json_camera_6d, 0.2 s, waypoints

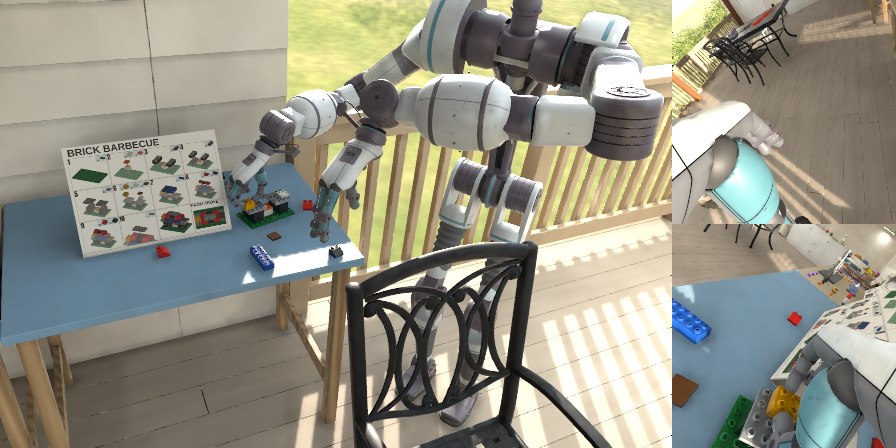R -272 -60 1793, -9 84 53, -78 27 -57, 15, tips 25 33 133, 26 81 136, 9 56 79. L 3 -16 1243, -7 83 55, 54 -44 72, 119, tips 21 13 152, 30 -130 154, 6 -130 154. Base. Camera 1803, 7 -83 -56
{"right": {"position": [-0.272, -0.060, 1.793], "rotation": [0.623, 0.469, -0.626, -0.777, 0.274, -0.567], "gripper": 0.015, "thumb": [0.025, 0.033, 0.133], "index": [0.026, 0.081, 0.136], "middle": [0.009, 0.056, 0.079]}, "left": {"position": [0.003, -0.016, 1.243], "rotation": [-0.842, -0.344, 0.416, 0.536, -0.440, 0.720], "gripper": 0.119, "thumb": [0.021, 0.013, 0.152], "index": [0.030, -0.130, 0.154], "middle": [0.006, -0.130, 0.154]}, "base": [0.000, 0.000, 0.000]}

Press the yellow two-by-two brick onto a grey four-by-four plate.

{"right": {"position": [-0.272, -0.060, 1.793], "rotation": [0.623, 0.470, -0.625, -0.776, 0.275, -0.568], "gripper": 0.016, "thumb": [0.025, 0.033, 0.133], "index": [0.026, 0.081, 0.135], "middle": [0.009, 0.056, 0.079]}, "left": {"position": [0.002, -0.016, 1.243], "rotation": [-0.842, -0.344, 0.416, 0.536, -0.440, 0.720], "gripper": 0.119, "thumb": [0.021, 0.013, 0.152], "index": [0.030, -0.130, 0.154], "middle": [0.006, -0.130, 0.154]}, "base": [0.000, 0.000, 0.000]}
